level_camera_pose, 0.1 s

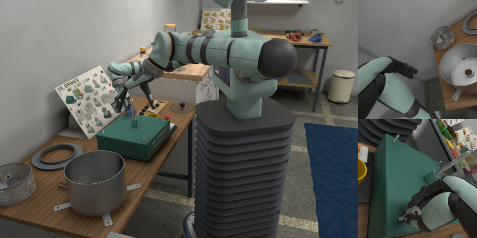R -274 623 1423, 1 100 -1, 47 -1 -88, 10, tips 13 27 104, 20 47 104, 5 53 105. L -129 357 826, 0 100 0, 99 0 14, 81, tips 13 10 103, 18 -89 104, 3 -90 105. Base. Camera 1501, 0 43 90, 100 1 0
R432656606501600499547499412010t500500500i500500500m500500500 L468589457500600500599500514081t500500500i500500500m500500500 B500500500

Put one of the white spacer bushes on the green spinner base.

R431656606501600499547499412000t500519493i499496498m500486493
